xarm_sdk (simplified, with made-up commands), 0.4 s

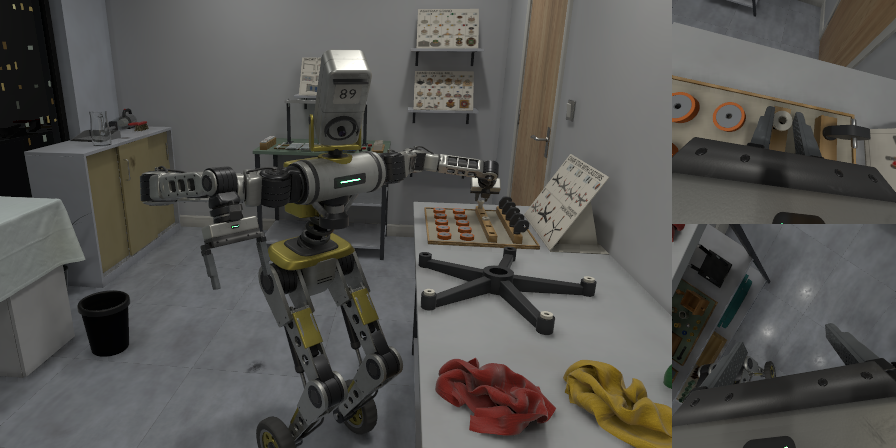R 317 -470 183, 38 0 -93, 0 -100 0, 110. L -7 800 78, -49 51 -71, 72 70 0, 27. Base. Camera 1245 -947 634, -75 59 -31, 62 79 0
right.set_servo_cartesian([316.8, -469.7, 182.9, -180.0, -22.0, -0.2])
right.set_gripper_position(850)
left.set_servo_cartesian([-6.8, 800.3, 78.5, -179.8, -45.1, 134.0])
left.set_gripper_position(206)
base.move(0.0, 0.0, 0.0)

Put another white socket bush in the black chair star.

right.set_servo_cartesian([316.9, -469.7, 183.2, -179.9, -22.0, -0.2])
left.set_servo_cartesian([17.5, 773.8, 107.5, -170.3, -39.5, 115.2])
left.set_gripper_position(3)
base.move(-0.1, 0.0, 0.0)
